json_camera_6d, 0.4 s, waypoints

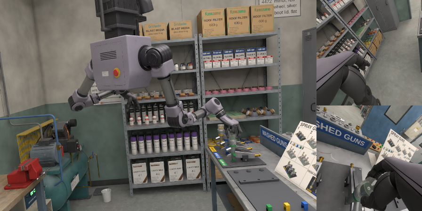R 449 186 1545, 9 99 13, 87 -1 -50, 37, tips 13 19 124, 23 70 125, 5 71 124, -12 43 55, -28 40 51. L -189 28 1923, 8 99 13, -64 15 -76, 96, tips 15 12 123, 26 -105 124, 5 -106 125, -16 -106 122, -40 -102 103. Base. Camera 583, -8 -99 -13
{"right": {"position": [0.449, 0.186, 1.545], "rotation": [0.492, -0.156, 0.857, 0.866, -0.012, -0.499], "gripper": 0.037, "thumb": [0.013, 0.019, 0.124], "index": [0.023, 0.070, 0.125], "middle": [0.005, 0.071, 0.124], "ring": [-0.012, 0.043, 0.055], "little": [-0.028, 0.040, 0.051]}, "left": {"position": [-0.189, 0.028, 1.923], "rotation": [0.768, 0.023, -0.640, -0.635, 0.149, -0.758], "gripper": 0.096, "thumb": [0.015, 0.012, 0.123], "index": [0.026, -0.105, 0.124], "middle": [0.005, -0.106, 0.125], "ring": [-0.016, -0.106, 0.122], "little": [-0.040, -0.102, 0.103]}, "base": [0.000, 0.000, 0.000]}

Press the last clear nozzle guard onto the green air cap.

{"right": {"position": [0.449, 0.206, 1.547], "rotation": [0.489, -0.151, 0.859, 0.868, -0.007, -0.496], "gripper": 0.022, "thumb": [0.017, 0.046, 0.117], "index": [0.022, 0.059, 0.122], "middle": [0.005, 0.059, 0.121], "ring": [-0.012, 0.042, 0.056], "little": [-0.028, 0.040, 0.051]}, "left": {"position": [-0.190, 0.028, 1.922], "rotation": [0.768, 0.023, -0.640, -0.635, 0.149, -0.758], "gripper": 0.096, "thumb": [0.015, 0.012, 0.123], "index": [0.026, -0.105, 0.124], "middle": [0.005, -0.106, 0.125], "ring": [-0.016, -0.106, 0.122], "little": [-0.040, -0.102, 0.103]}, "base": [0.000, 0.000, 0.000]}
